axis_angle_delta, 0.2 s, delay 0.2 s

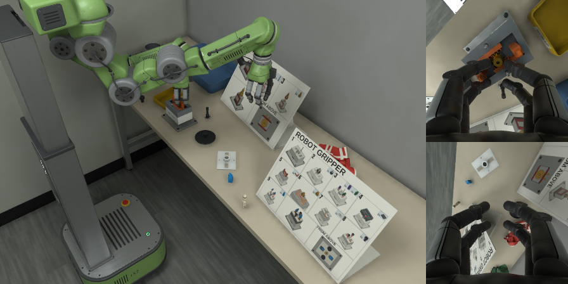R 524 -456 320, 0 0 -100, 94 34 0, 21, tips 18 -18 147, 18 18 147, -18 18 147, -18 -18 147. L 446 -62 113, 1 2 -100, 63 77 2, 19, tips 18 18 146, 18 -18 147, -18 -17 147, -18 17 146. Base. Camera -256 -1252 1124, 43 60 -68, 81 -59 -1

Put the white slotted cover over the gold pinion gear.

right position: 0.0 0.0 0.0; rotation: -1.00 -0.04 -0.06 0.1; gripper: 2.1; index: 0.0 0.0 0.0; middle: 0.0 -0.1 0.0; ring: 0.0 0.0 0.0
left position: 0.0 0.0 3.4; rotation: 0.88 0.21 -0.42 0.1; gripper: 1.9; thumb: 0.0 0.0 0.1; index: 0.0 0.0 0.0; middle: 0.0 0.0 0.0; ring: 0.0 0.1 0.0
base: 0.0 0.0 0.0
